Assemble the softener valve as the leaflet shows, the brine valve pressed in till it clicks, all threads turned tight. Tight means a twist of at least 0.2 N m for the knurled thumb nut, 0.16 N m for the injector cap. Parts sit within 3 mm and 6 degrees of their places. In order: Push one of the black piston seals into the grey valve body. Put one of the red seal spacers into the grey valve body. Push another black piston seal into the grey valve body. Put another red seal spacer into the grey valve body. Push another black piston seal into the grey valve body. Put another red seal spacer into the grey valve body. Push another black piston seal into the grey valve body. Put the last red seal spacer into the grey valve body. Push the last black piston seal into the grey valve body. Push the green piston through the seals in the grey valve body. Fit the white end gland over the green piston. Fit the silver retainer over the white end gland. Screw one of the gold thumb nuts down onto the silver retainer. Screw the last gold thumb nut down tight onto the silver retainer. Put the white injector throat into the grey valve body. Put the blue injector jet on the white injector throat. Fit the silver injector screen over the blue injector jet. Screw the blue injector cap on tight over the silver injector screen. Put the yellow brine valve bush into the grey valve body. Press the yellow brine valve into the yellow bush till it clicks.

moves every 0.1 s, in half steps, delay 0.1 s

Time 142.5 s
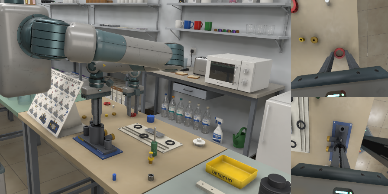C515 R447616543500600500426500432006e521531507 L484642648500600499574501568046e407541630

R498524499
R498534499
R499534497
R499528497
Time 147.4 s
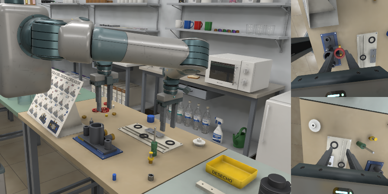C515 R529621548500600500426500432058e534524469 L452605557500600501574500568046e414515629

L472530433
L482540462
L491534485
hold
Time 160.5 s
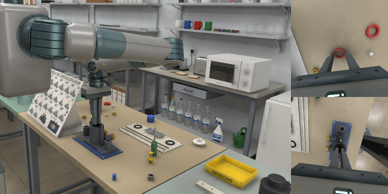C515 R446616543500600500426500432010e521527509 L425642661500600500574500568047e353530651

hold
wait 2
R499502497
R499512497
R499524497
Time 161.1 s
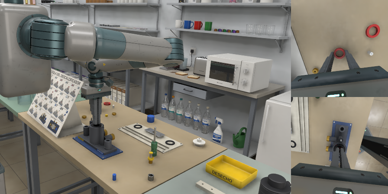C515 R446616543500600500426500432006e521527509 L425642661500600500574500568047e353530651

R501532498
R500534496
R500528496
hold
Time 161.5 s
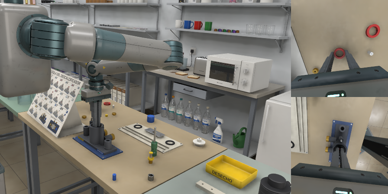C515 R446620544500600500426500432006e520530509 L425642661500600500574500568047e353530651

hold
R500506496
hold
R500508496
R500518496
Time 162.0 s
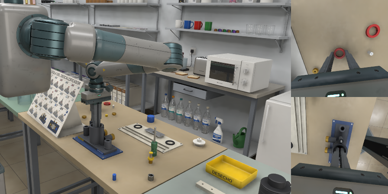C515 R446622543500600500426500432006e520532509 L425642661500600500574500568047e353530651

R500532496
R500538496
R500536496
R500532496
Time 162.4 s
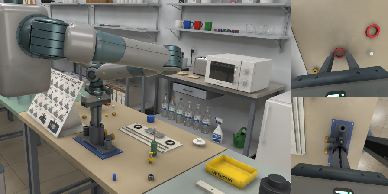C515 R446626543500600500426500432006e520534508 L425642661500600500574500568047e353530651

R500528496
R500528496
R499524497
R500522496
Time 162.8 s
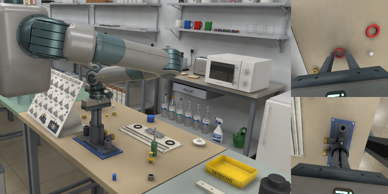C515 R446629543500600500426500432006e519537508 L425642661500600500574500568047e353530651

hold
hold
R500496496e501492503 L503474497
R500470496e503476503 L507448490
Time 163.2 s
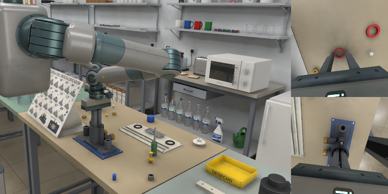C515 R446629543500600500426500432006e519538508 L425642661500600500574500568047e354530651

R499438497e506450507 L515424465
R501408498 L524414434
R506400496 L534416406
R518404499 L541422389
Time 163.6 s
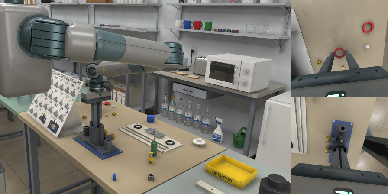C515 R447619544500600500426500432006e520531509 L428631655500600500573500568047e352524652

R550428506 L543430381
R583452514 L543432379e549466497
R611478520e539460419 L540432378e556464496
R628492522500500500540e536470416 L538430377e562464492
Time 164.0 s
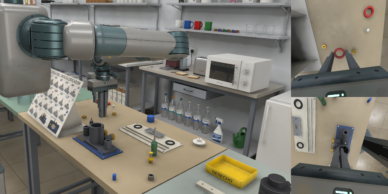C515 R456608545500600500426500432006e524520503 L435619635500600500574500568047e358519651

R635502521500500500540e533482418 L532430375e563464490
R636508522500500500540e526492424 L528432375
R638514525501500498514e521496435 L526434374
R636516524 L525440371
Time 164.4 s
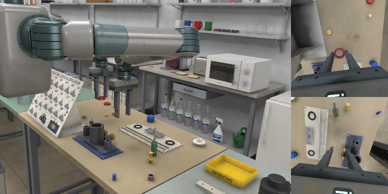C515 R478608550499600499426499432058e530516489 L441607614500600500573500568047e368512650

R636522524 L522454368
R634524523 L520470363
R633530525 L515488358
R633532525 L514498358
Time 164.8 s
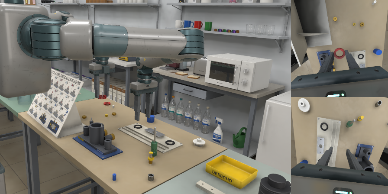C515 R502612554499600499426499432058e532517480 L445600592500600500573500568047e382508646

R629536525 L510506356e613510446
R621538522 L505512356
R601534519 L501514357
R574526515 L498518359
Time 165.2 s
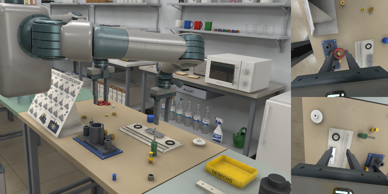C515 R524618558499600499426499432058e533521479 L447601568499600501573500568047e401509637

R542514509 L496524372
L493532390
L495542426
L494548458e531538470
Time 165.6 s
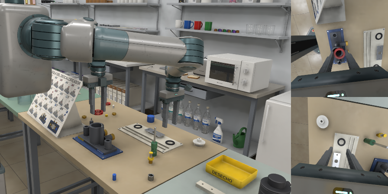C515 R532621559500600500426499432058e532523480 L447605547499600500574500568047e419515624

L496538483e512526488
Re499498508 Le500516500
R497498501
hold
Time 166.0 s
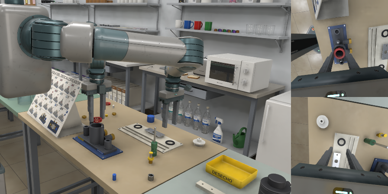C515 R532621560500600500426500432058e532524480 L447611543500600500574500568047e423520620

hold
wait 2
R495498502 L495500502
R494496504 L494500504
hold
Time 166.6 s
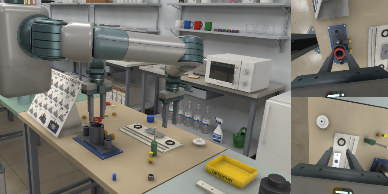C515 R532621560500600500426500432058e532523480 L447611543500600500574500568047e423520620

hold
hold
hold
L498514499
L498528499
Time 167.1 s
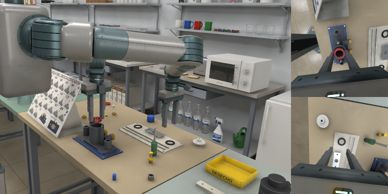C515 R531621560500600500426500432058e532523480 L447612543500600500574500568047e423520621

L496536498
L496532498
L498520499
hold
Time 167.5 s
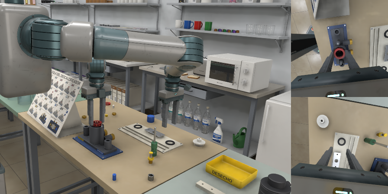C515 R531621560500600500426500432058e532523480 L447617543499600500574500568047e423524620

R496498498
hold
hold
L496498500500500500510
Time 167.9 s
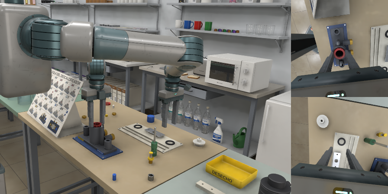C515 R531621560500600500426500432058e532523480 L447618543500600500574500568047e423525620

L496498500500500500508
L497494501
L498476504
L500454511
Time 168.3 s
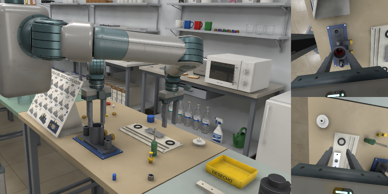C515 R531621560500600500426500432058e532523480 L447618543500600500574500568055e423525620

L500440535e475444528
L503440563501502498507
L507448595
L509456615
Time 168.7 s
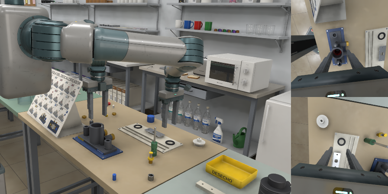C515 R531621560500600500426500432058e532523480 L448609550500600500574500567062e419518624

L510464628
L506470631
L506476633e404474556
R495498502500502500500 L503482634e407480549
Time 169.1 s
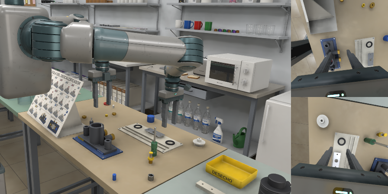C515 R531621560500600500426500432058e532523480 L449603571500600500574500567062e404511636

R483496514500516500500 L502490636e412486543
R465494531500532500500 L500500635
R443490556500554500500 L499510634
R424490574500572500500 L497520634
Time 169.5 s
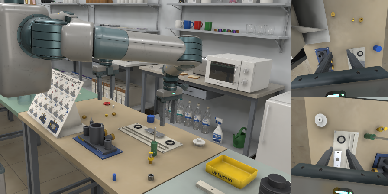C515 R528621563500600500419500441058e532523482 L450601594500600500574500567062e388508644

R413492585500584500500 L495528633
R407498588500588500500 L492530634
R407504588500588500500 L491532631
R407510588500588500500e449516602 L489530630e459518509
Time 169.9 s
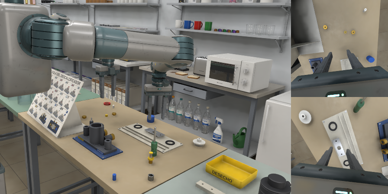C515 R514620578500600500401500485058e527524496 L450606618500600499574500567062e376511648

R408514587501588498500 L488532630e468520508
R412522584501586498500 L486530629e473522508
R422532575501576498500 L484530628e481522505
R437544560502562501500 L482530627
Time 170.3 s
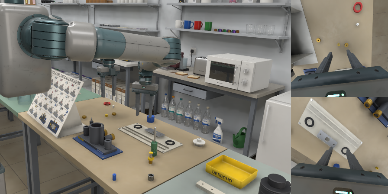C515 R499623593500600499407500536058e518526513 L448612640500600499574500567062e369514650

R459550539502542501500 L481532629
R479548519 L480532627
R491534505501508498500 L480530627
R497516497501502498500 L477530625
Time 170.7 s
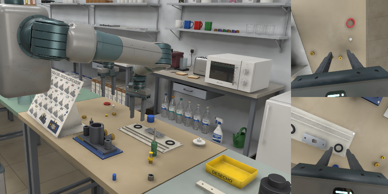C515 R492632600499600499418500557058e511533522 L445618663500600499574500567062e365518650

L474530626
R500498496 L473532623
L474538611
L477544593
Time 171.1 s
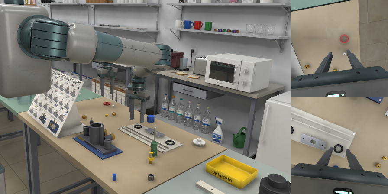C515 R492633600500600500418500557058e510534522 L440624685500600499574500567062e367525650

L485550561
L492550534
L498536510
hold
